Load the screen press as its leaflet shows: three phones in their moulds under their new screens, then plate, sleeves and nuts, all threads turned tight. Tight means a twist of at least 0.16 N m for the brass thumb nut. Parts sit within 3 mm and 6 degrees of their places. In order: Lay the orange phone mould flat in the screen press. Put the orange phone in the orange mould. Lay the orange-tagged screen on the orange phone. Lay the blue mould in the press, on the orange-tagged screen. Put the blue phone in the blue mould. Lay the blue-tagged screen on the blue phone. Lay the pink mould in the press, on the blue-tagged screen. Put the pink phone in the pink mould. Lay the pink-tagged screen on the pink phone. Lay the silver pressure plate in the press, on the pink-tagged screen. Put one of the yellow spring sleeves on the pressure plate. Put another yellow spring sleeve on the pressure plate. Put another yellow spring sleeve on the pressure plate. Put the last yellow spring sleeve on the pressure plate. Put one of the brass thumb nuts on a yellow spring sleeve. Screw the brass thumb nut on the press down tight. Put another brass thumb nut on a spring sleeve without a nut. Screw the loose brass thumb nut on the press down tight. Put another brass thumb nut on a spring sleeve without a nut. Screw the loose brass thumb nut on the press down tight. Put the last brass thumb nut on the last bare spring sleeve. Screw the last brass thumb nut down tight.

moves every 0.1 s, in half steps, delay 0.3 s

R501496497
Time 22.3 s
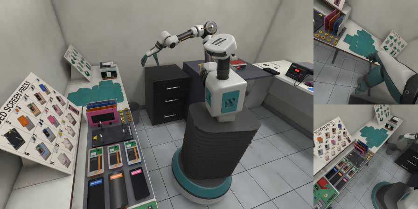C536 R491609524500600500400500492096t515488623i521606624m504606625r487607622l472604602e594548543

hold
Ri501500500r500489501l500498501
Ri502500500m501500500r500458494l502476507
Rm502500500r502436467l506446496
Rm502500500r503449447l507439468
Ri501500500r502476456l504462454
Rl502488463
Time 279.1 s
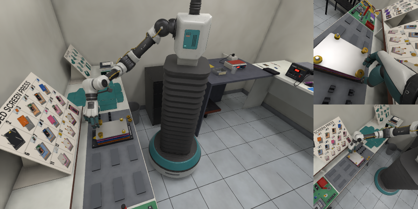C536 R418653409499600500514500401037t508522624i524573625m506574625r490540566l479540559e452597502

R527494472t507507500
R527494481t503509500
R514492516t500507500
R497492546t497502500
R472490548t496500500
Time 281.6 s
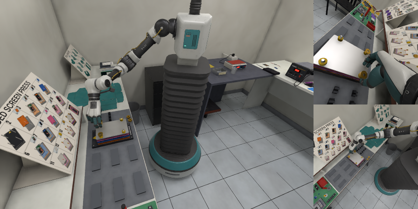C536 R421653410500600500514500401044t511515625i524573625m506574625r490540566l479540559e452598504

R473490517t498499500
R474492505t497498500
R485494496t498499500
R497496497
hold
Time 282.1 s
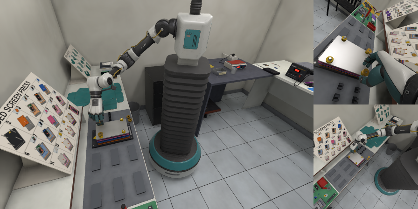C536 R421652414500600500514500401037t516521624i524573625m506574625r490540566l479540559e450595510

hold
hold
R501504502t500511500i500489500m500488500
R501512502
Rt500511500i500488500m500488500
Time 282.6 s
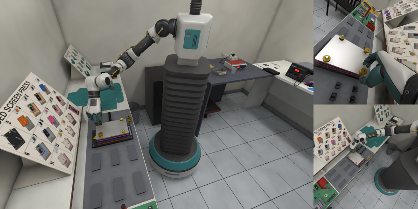C536 R419651413500600500514500401038t515520624i524573625m506574625r490540566l479540559e449595508

R502502499t500502499i500499499m500499499
Rt502515495i499494498m500493496r500500498l500500498
R501500502500504500500t503529488i498488495m499487493r500500497
R501498502500526500500t504534484i497484494m499483492l501500497
R503498501500550500500t503530487i497486495m499485493r500500497
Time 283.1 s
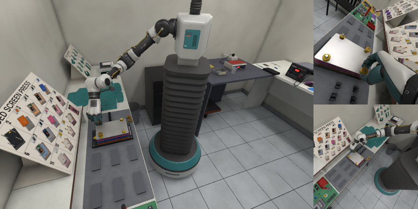C536 R419653413500600500514500401020t515529624i524563625m506565626r490540566l479540559e450596508

R503498501501564502500t503532485i497483493m499482492r500500497l501501498
R502498499501568502500t504533484i497482493m499481491l500500498
R500498500500568500500r500500497l500500498
R500498500500568500500m501482492l500500498
R500496500500566500500
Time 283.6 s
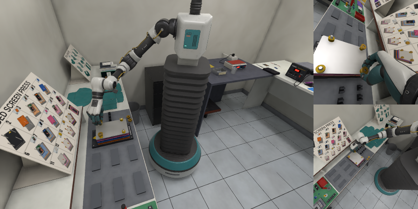C536 R419653413500600500481500402016t515532623i524563625m505564625r490540561l479540556e453599511

R500496500501568502500i497482493r500501498l500501498
R499498503501568502500
R499498503501564502500
R500496504502542499500t512533485i496484494m498480491r500501498l500501499
R498496505502520499500
